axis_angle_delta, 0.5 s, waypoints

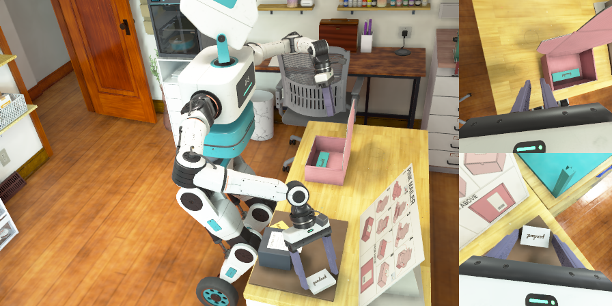R 505 -544 815, 30 -30 -91, -70 -71 0, 91. L 426 196 923, 24 -26 -94, -5 -97 25, 26. Base. Camera 641 -1372 1846, -33 75 -57, 94 33 -11

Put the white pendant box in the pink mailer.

right position: 0.1 -0.1 -0.7; rotation: 0.04 -0.91 0.42 0.1; gripper: 7.3
left position: 0.0 0.0 0.0
base: 0.0 0.0 0.0
